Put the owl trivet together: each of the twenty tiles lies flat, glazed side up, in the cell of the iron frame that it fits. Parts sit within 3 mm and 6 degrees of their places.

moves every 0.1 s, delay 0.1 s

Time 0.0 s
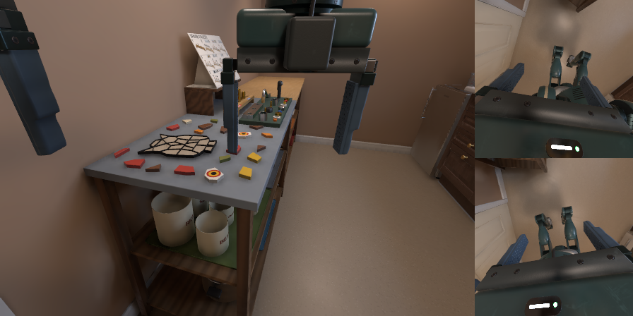C527 R511525304500600500600500497110e576485271 L443519289499600500600501498110e388488245 E502527

hold
R500498500 L500498500
R500491500e500491500 L500491500e500491500
R500483500e500482500 L500483500e500482500
R500476500e500478500 L500477500e500477500
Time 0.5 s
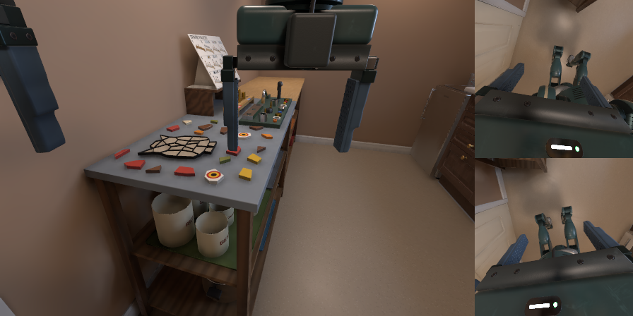C527 R511525304500600500600500497110e576486271 L443518289499600500600501498110e388489245 E502527

R500473500e499478500 L500473500e502477500
R500476500e499479500 L500476500e501478500
R500480500e500479500 L500480500e500479500
R500480500e500479500 L500480500e500479500
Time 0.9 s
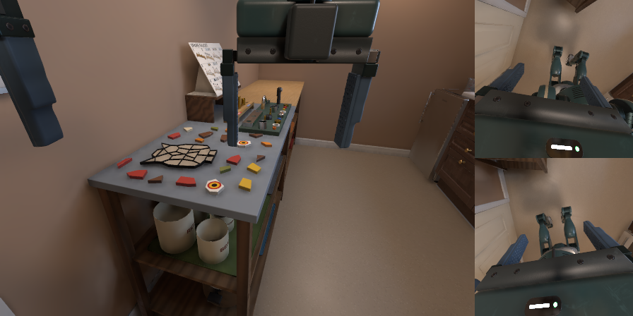C527 R511524304500600500600500497110e576486271 L443517289499600500600501498110e389489245 E502527

R500479500e500479500 L500479500e500479500
R500482500e501480500 L500482500e499480500
R500489500e502483501 L500489500e498484500
Le498493500
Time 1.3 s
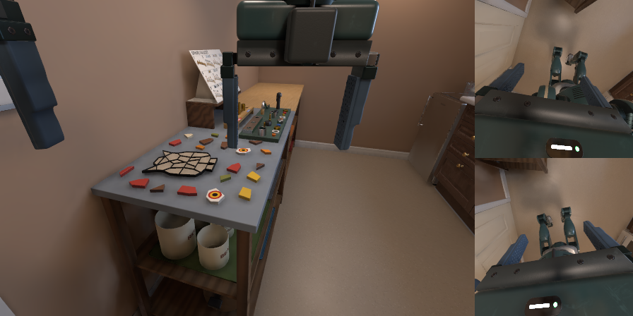C527 R511524304500600500600500497110e576484271 L443518289499600500600501498110e389488245 E502527

hold
hold
hold
hold
B501499500
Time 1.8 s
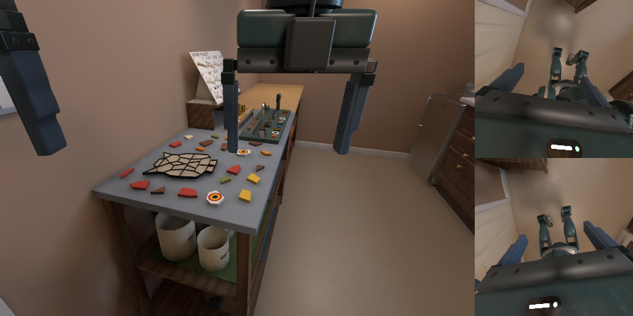C527 R511526305500600500600500497110e576485271 L443519289499600500600501498110e388488245 E502527

B503497501
B507494501
B512490502
B516486502
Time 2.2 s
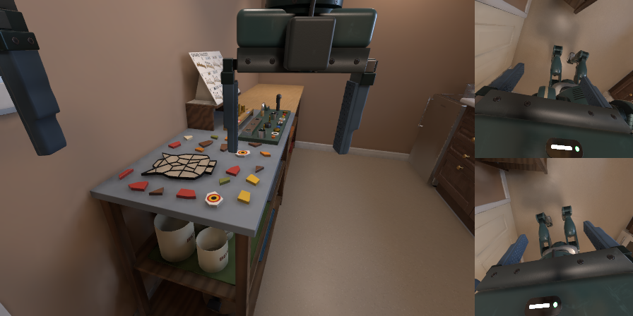C527 R511525305500600500600500497110e576485271 L443519289500600500600500498110e388488244 E502527

B520483503
B524480504
B527476505
B530473505
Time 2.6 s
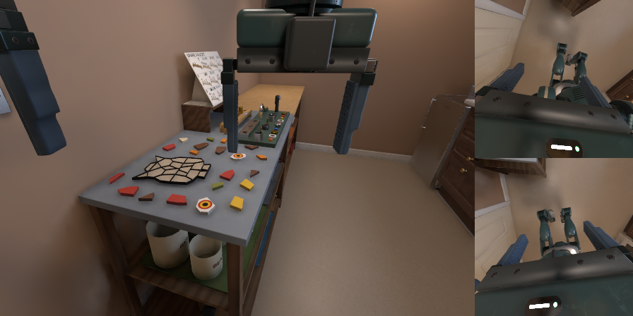C527 R511525305500600500600500497110e575485270 L443519289500600500600500498110e387488244 E502527

B533471505
B536469506
B539467506
B541466506
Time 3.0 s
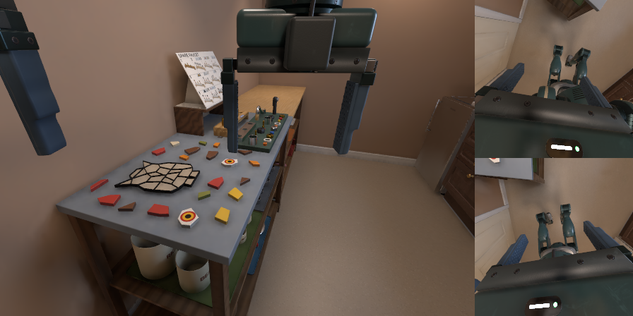C527 R511525305500600500600500497110e575485269 L443519289500600500600500498110e386488243 E502527

B542464507
B543463507
B544462507
B544462507
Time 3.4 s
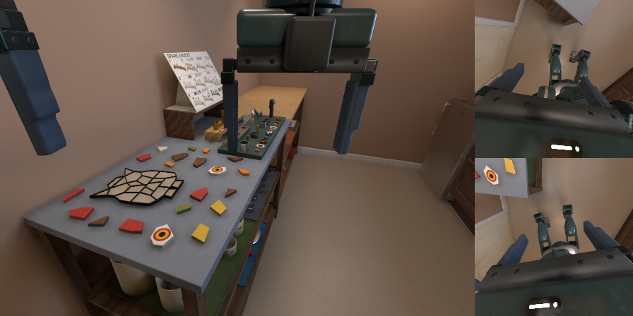C527 R511525305500600500600500497110e576485271 L443519289499600500600501498110e388488245 E502527

B545461507
B545461507
B544462507
B542464507
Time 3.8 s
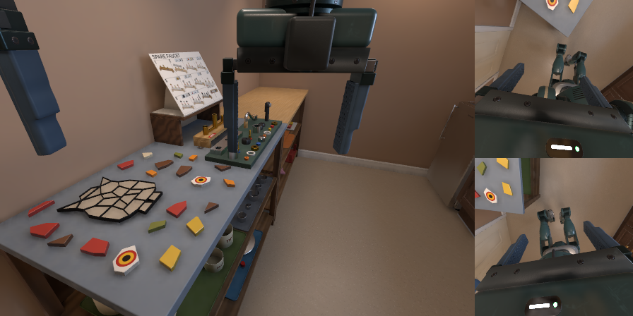C527 R511525304500600500600500497110e574485269 L443519289499600500600501498110e386488243 E502527

B541465507
B539466507
B537468506
B535470505
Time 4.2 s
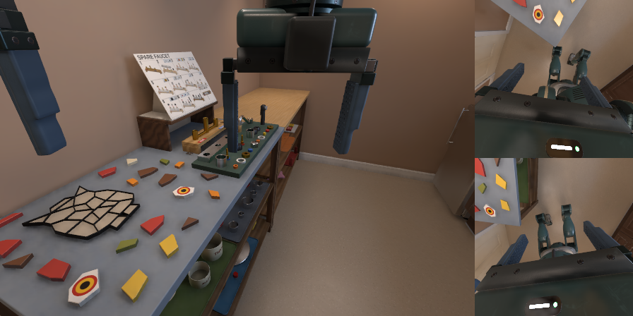C527 R511525304500600500600500497110e576485271 L443519289499600500600501498110e388488245 E502527

B532473505
B529475505
B525478504
B521481503
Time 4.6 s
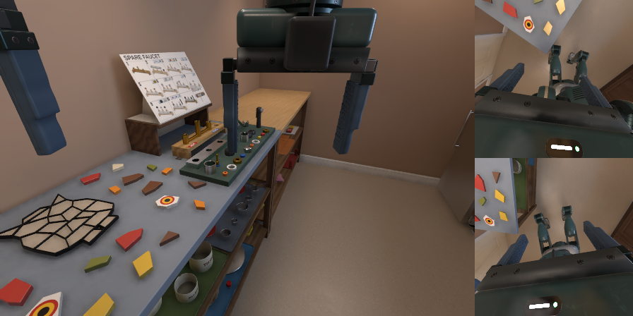C527 R511526304500600500600500497110e576485271 L443519289499600500600501498110e388488245 E502527

B517485503
B514489503
B510492502
B506495501
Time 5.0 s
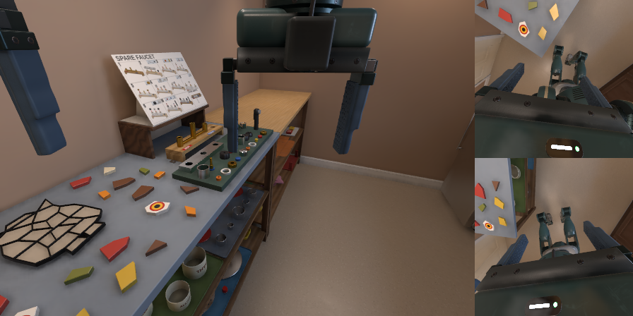C527 R511525304500600500600500497110e576485270 L443519289499600500600501498110e388488244 E502527

B503497500
B508494501
B520488503
B532480505
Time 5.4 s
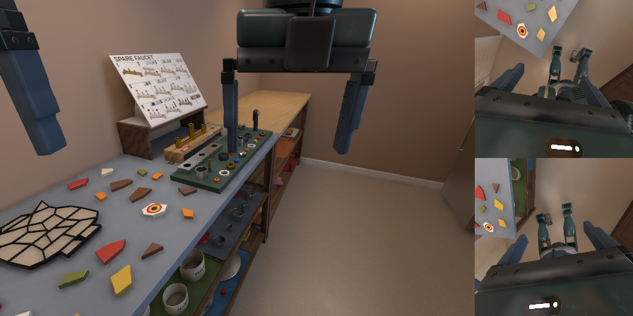C527 R511525305500600501600500497110e576485271 L443519289500600501600500498110e388488245 E502527

B542474507
B548470508
B552469508
B552468508
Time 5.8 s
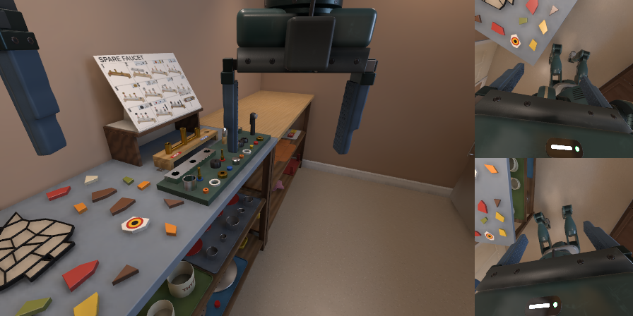C527 R511525305500600500600500497110e575485268 L443519289499600500600501498110e386488242 E502527

B549470508
B543473507
B535478506
B525484504
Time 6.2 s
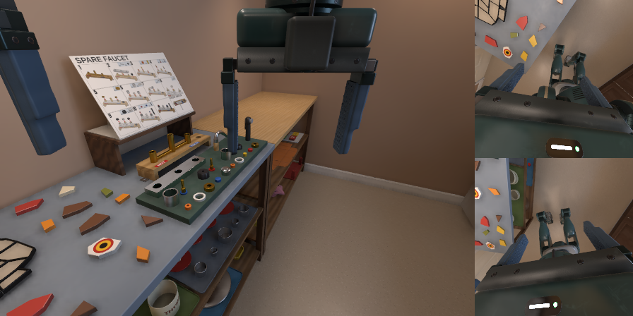C527 R511526304500600500600500497110e575485269 L443519289499600500600501498110e387488243 E502527

B514492502
hold
hold
hold
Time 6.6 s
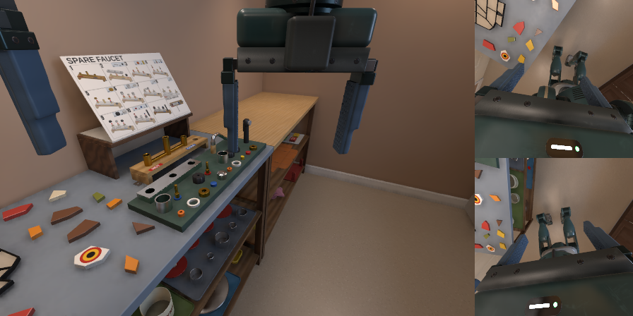C527 R511525305500600500600500497110e576485271 L443519289499600500600501498110e388488245 E502527

hold
hold
hold
hold
E508501
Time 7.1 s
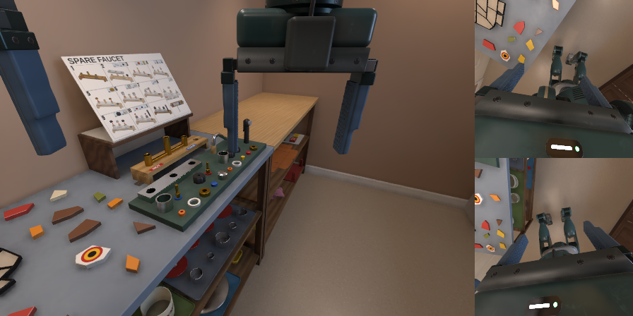C527 R511525305500600500600500497110e576485271 L443519289499600500600501498110e388488245 E502527

E532505
E565511
E597517
E618520
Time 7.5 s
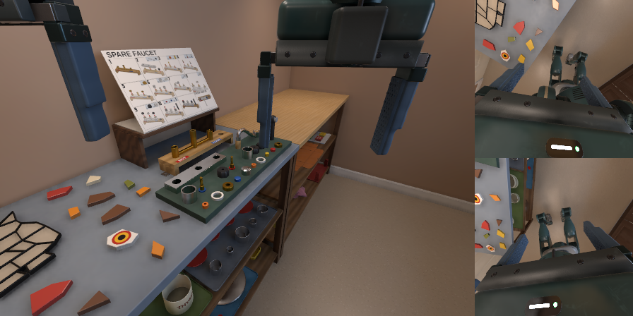C528 R520525302500600500599500486110e581484262 L451519295499600500599501487110e391488257 E508528

E621520
E607518
E576513
hold
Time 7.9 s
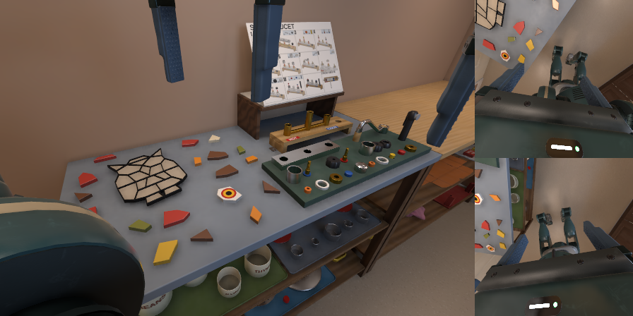C534 R556523280500600500577500436110e588482213 L493516309500600501578501437110e423486307 E539533

hold
hold
hold
hold
hold
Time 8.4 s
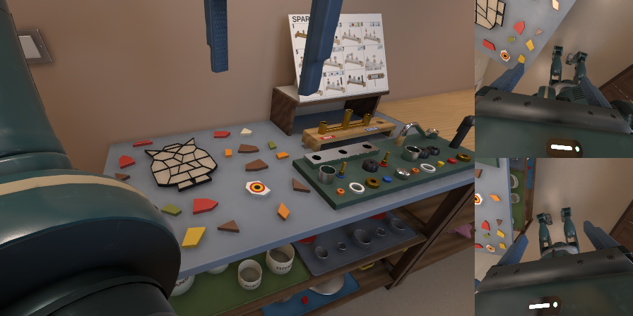C535 R561522274500600500570500429110e586482205 L502516309500600501571501430110e431485314 E545534

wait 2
L499500502500499500500
L496501504500497499500
L493501507501495499500e491503498
L490502510501494499500e488504496
L488503513501492498500e485506496
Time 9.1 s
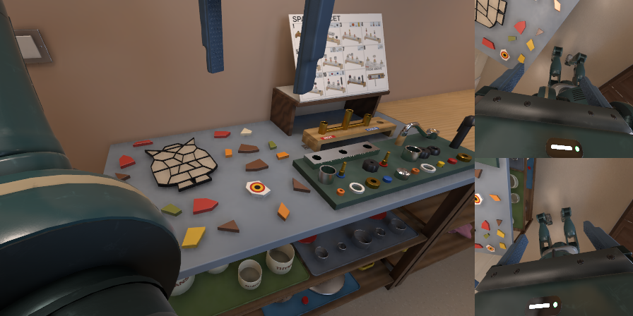C535 R561522274500600500570500429110e586482205 L500516310501600501573500432110e429486314 E545534

L486504515500490497500e482508497
L483505516500489497500e480510497
L480507518500488497500e479513496
L479510519500487497500e477516496
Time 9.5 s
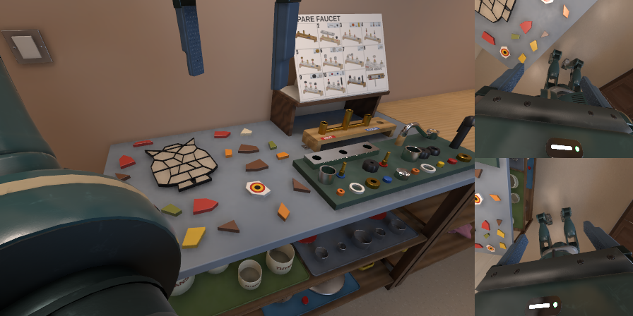C535 R561522274500600501570500429110e586482205 L494518317504600502583497444110e422490313 E545534

L478512518499487497500e477518497
L477515518498487496500e476522498
L478518517497487496500e477525499
L479521516496488496500e479527501
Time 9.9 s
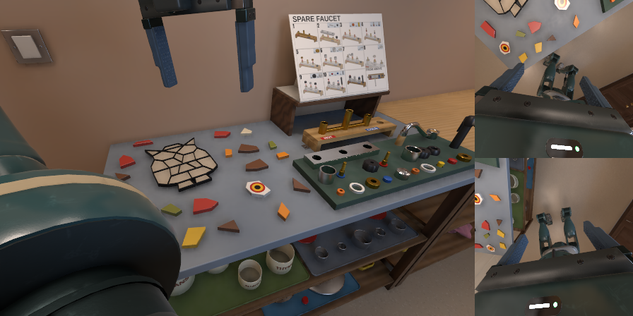C535 R561522274500600500570500429110e586482205 L484523325510600501592492461110e411498312 E545534

L482524514495489496500e481529502
L485528511495490497500e484531504
L490530509494491497500e487533506
L495531507494493497500e491534509
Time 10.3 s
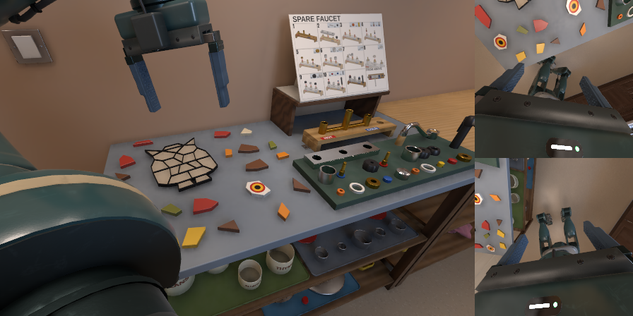C535 R561522274500600501570500429110e586482205 L476534331516599496596484478110e403511313 E545534

L500532504494495498500e495533511
L505532500494497498500e500532513
L509531497495499499500e504531515
L513530495496500500500e508529517
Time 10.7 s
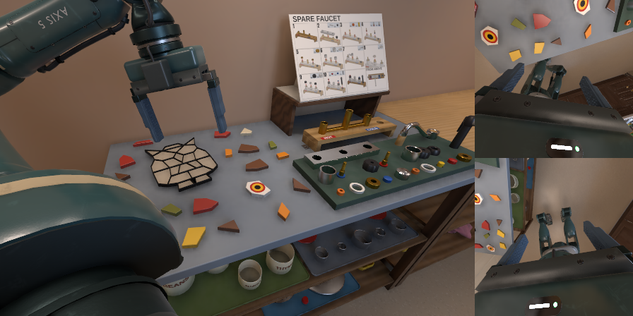C535 R561522274500600500570500429110e586482205 L476546333520597489597479487110e400526317 E545534

L517528493496502501500e512525519
L519526491497503501500e515522520
L520523489499504502500e518520519
L521520488500506502500e520516519
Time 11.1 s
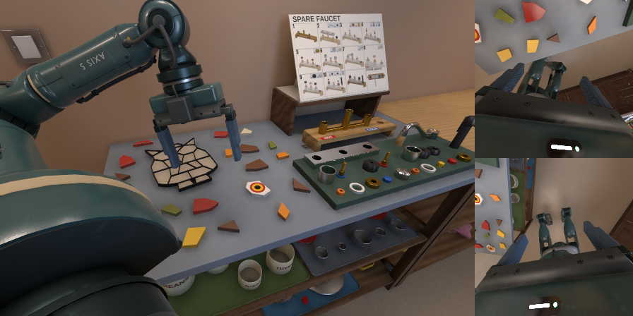C535 R561522274500600500570500429110e586482205 L483560329520596482597478486110e405537325 E545534

Re501498500 L520518487501506503500e521510518
Re501501500 L519516487503506503500e521505516
Re500503500 L518513486504507503500e523502516
L515512487504507504500e522499515
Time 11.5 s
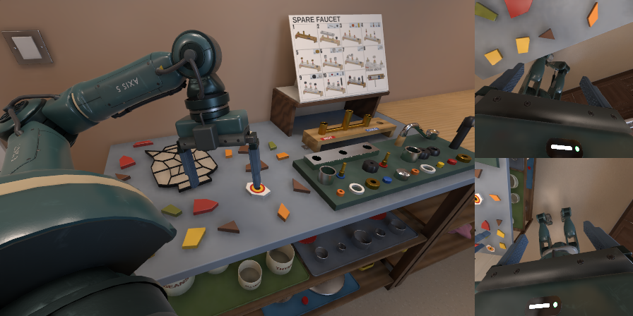C535 R561523274500600500570500429110e587482205 L491568325515597482596481479110e414543333 E545534

Re501498500 L512510489505506504500e520496512
Re501500500 L511509490505505504500e519494510
L509508492505504503500e518494508
L507507493505504503500e515493507
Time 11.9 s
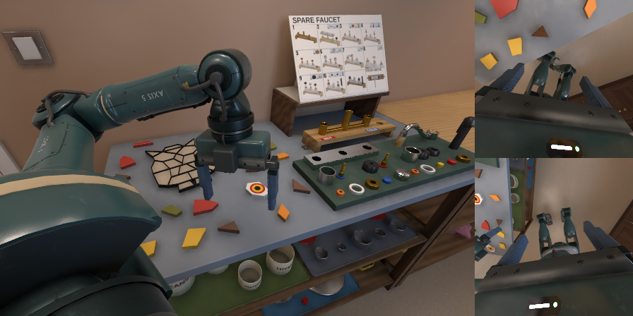C535 R561523274500600500570500429110e587482205 L498573319507599489594490467110e424542339 E545534

L505505495505504503500e512493506
L504504496505503503500e511491505
L503503497504502502500e509492503
L502502497503502501500
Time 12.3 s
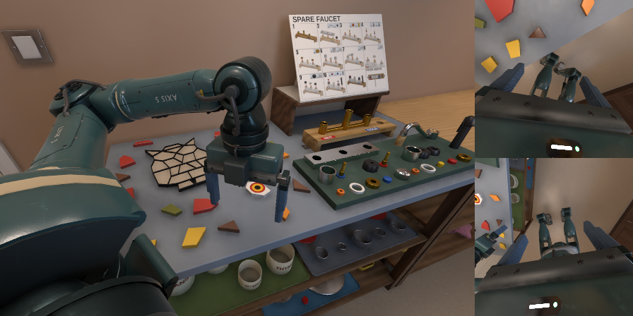C535 R561523274500600500570500429110e587482205 L500575317502600497592497462110e430538342 E545534

L501502498502502501500
hold
hold
hold
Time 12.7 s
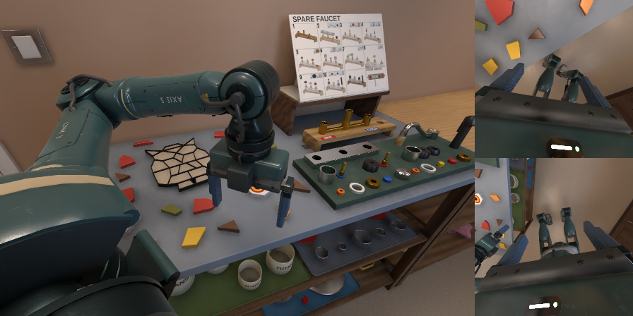C535 R561522274500600500570500429110e587482205 L501576316500600500591500460110e432536342 E545534

L502503503500491500493
L505506506500481500486
L508508509500470501500
L511510512500462501492e507498502
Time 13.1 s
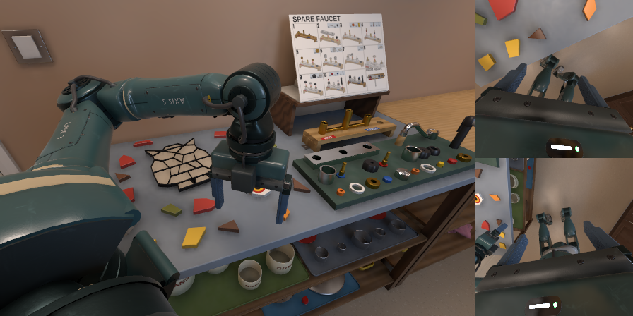C535 R561522274500600500570500429110e587482205 L502577317500600500595500468102e432537343 E545534

L512512513500457500500
L513512514500454500492
L513513514500454500500
L513513515500454500493
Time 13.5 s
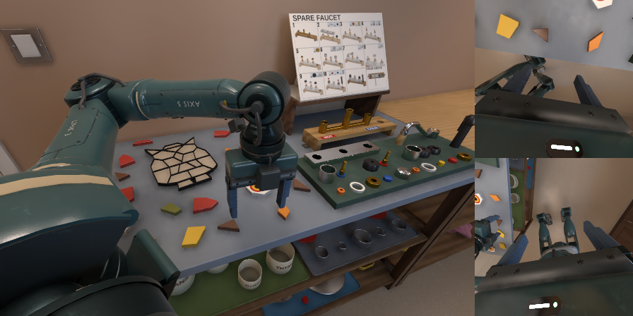C535 R561522274500600500570500429110e586482205 L507581323500600500594500534081e436536344 E545534

L513513514500453500500
L512513514500453500493
L513513514500453500500
L513513514500453500493e510499502
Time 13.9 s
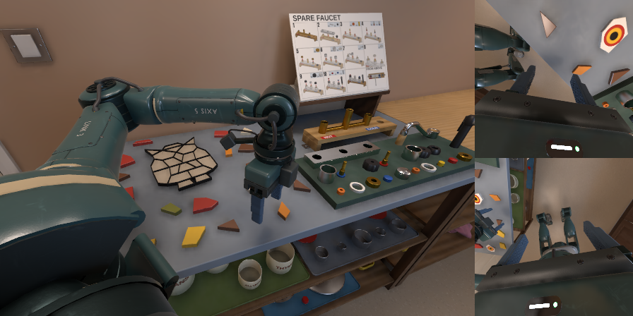C535 R561522274500600500570500429110e586482205 L512587329500600500551500586067e439538345 E545534

Re500497499 L513512514500453500500
L513511515500453500493
L512513514500454500500
L512512514500454500493
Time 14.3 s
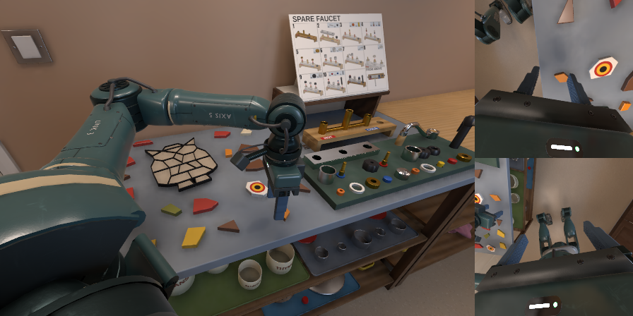C535 R561522274500600501570500429110e586482205 L518593335500600500483500598053e444539346 E545534

L512508514500455500500
L512506513500458500493
L510507511500465500500
L508509508500472500500
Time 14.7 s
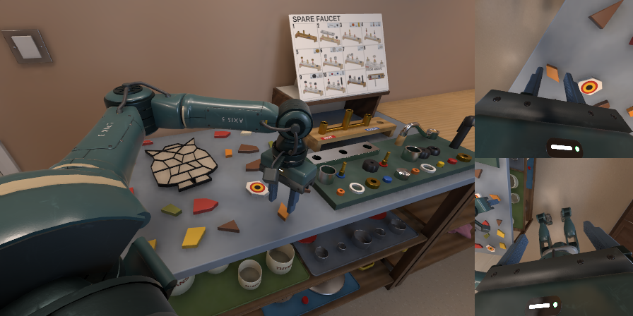C535 R561522274500600500570500429110e586482205 L523597341500600500426500567039e448541347 E545534

L505509506500481500500
L503506503500490500500
L501503501500496500500
L500502500
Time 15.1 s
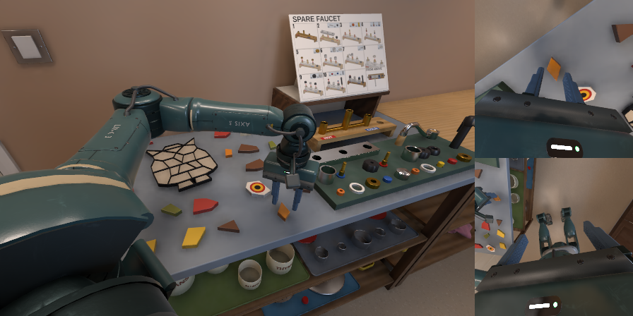C535 R561522274500600500570500429110e586482205 L526601344500600500409500541039e450542347 E545534

hold
L500500500500500500500
L500500500
hold
L500501500
L500506500
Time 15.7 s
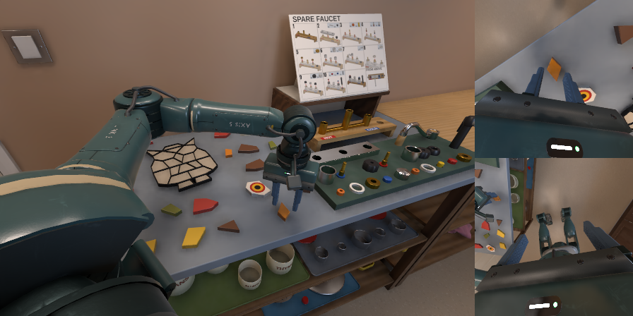C535 R561522274500600500570500429110e586482205 L526601344500600500408500540039e450542347 E545534

L500511499
L500512500
L500509500
L500506500
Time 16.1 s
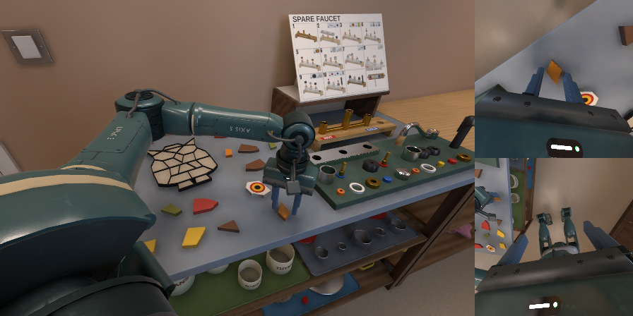C535 R561522274500600500570500429110e586482205 L526605344500600500409500540039e451544347 E545534

L500504500
hold
hold
L500500500500500500485
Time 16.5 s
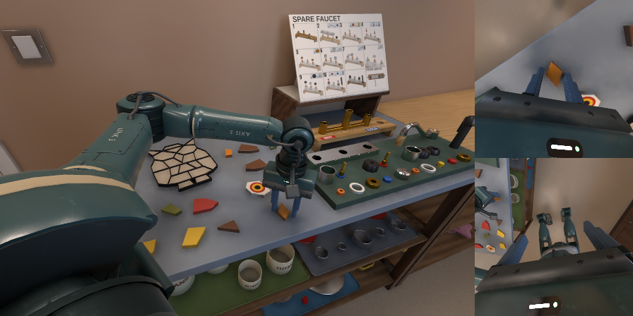C535 R561522274500600500570500429110e586482205 L526607344500600500409500540039e451545347 E545534

hold
hold
hold
hold
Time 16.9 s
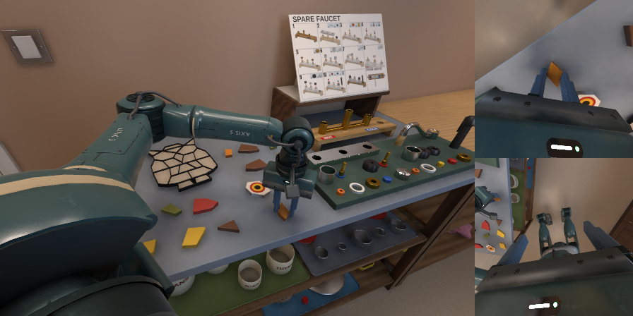C535 R561522274500600500570500429110e586482205 L526607344500600500409500541027e451545347 E545534

L500499500500500500495
hold
L500500500
hold
L500499500
L500493500
L498486501500502500500
L490480507500510500500
L479476515500519500500
